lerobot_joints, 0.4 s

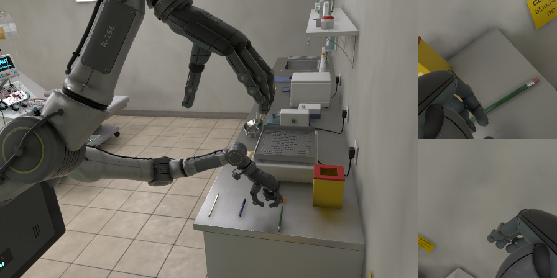R joints 121 9 35 14 -115 25, 710 23 1567, 0 0 -100, 100 0 0, 114, tips 18 -13 147, 25 124 148, 5 125 149, -15 125 145, -33 123 122. L joints 28 53 77 51 -72 0, 699 617 941, 0 -1 -100, -100 -4 1, 6, tips 20 -38 128, 21 -74 130, 8 -51 88, -12 -48 78, -25 -47 71. Torso joints 759. Camera 854 -537 1747, -28 87 -40, 96 27 -7
{"right_j1.pos": 121.3, "right_j2.pos": 8.5, "right_j3.pos": 34.9, "right_j4.pos": 13.7, "right_j5.pos": -115.2, "right_j6.pos": 25.2, "right_grip.pos": 100, "right_thumb_x.pos": 17.7, "right_thumb_y.pos": -12.6, "right_thumb_z.pos": 147.0, "right_index_x.pos": 25.1, "right_index_y.pos": 124.1, "right_index_z.pos": 148.4, "right_middle_x.pos": 4.7, "right_middle_y.pos": 124.6, "right_middle_z.pos": 149.1, "right_ring_x.pos": -14.9, "right_ring_y.pos": 125.1, "right_ring_z.pos": 144.7, "right_little_x.pos": -33.4, "right_little_y.pos": 122.9, "right_little_z.pos": 122.4, "left_j1.pos": 27.5, "left_j2.pos": 53.2, "left_j3.pos": 77.1, "left_j4.pos": 51.5, "left_j5.pos": -71.6, "left_j6.pos": 0.3, "left_grip.pos": 5, "left_thumb_x.pos": 20.4, "left_thumb_y.pos": -38.4, "left_thumb_z.pos": 128.2, "left_index_x.pos": 21.0, "left_index_y.pos": -73.7, "left_index_z.pos": 129.6, "left_middle_x.pos": 7.7, "left_middle_y.pos": -51.2, "left_middle_z.pos": 88.1, "left_ring_x.pos": -11.5, "left_ring_y.pos": -48.0, "left_ring_z.pos": 78.3, "left_little_x.pos": -25.0, "left_little_y.pos": -46.6, "left_little_z.pos": 71.1, "t1.pos": 758.6}

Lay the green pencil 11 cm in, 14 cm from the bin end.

{"right_j1.pos": 121.2, "right_j2.pos": 8.5, "right_j3.pos": 35.1, "right_j4.pos": 13.8, "right_j5.pos": -115.4, "right_j6.pos": 25.3, "right_grip.pos": 100, "right_thumb_x.pos": 17.7, "right_thumb_y.pos": -12.6, "right_thumb_z.pos": 147.0, "right_index_x.pos": 25.1, "right_index_y.pos": 124.1, "right_index_z.pos": 148.4, "right_middle_x.pos": 4.7, "right_middle_y.pos": 124.6, "right_middle_z.pos": 149.1, "right_ring_x.pos": -14.9, "right_ring_y.pos": 125.1, "right_ring_z.pos": 144.7, "right_little_x.pos": -33.4, "right_little_y.pos": 122.9, "right_little_z.pos": 122.4, "left_j1.pos": 35.7, "left_j2.pos": 47.4, "left_j3.pos": 67.3, "left_j4.pos": 45.1, "left_j5.pos": -70.8, "left_j6.pos": -3.6, "left_grip.pos": 6, "left_thumb_x.pos": 20.4, "left_thumb_y.pos": -38.0, "left_thumb_z.pos": 127.7, "left_index_x.pos": 21.1, "left_index_y.pos": -73.3, "left_index_z.pos": 129.7, "left_middle_x.pos": 7.7, "left_middle_y.pos": -51.2, "left_middle_z.pos": 88.0, "left_ring_x.pos": -11.6, "left_ring_y.pos": -48.0, "left_ring_z.pos": 78.5, "left_little_x.pos": -24.7, "left_little_y.pos": -46.6, "left_little_z.pos": 71.1, "t1.pos": 758.6}
